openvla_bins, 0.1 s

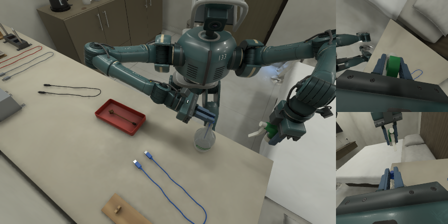R 159 22 636, 90 43 3, -33 73 -59, 11. L 350 83 576, -2 63 78, -23 76 -61, 33. Base. Camera 704, 3 -63 -77

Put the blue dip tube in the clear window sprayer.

128 130 132 128 128 128 14 128 128 128 128 128 128 1 128 128 128
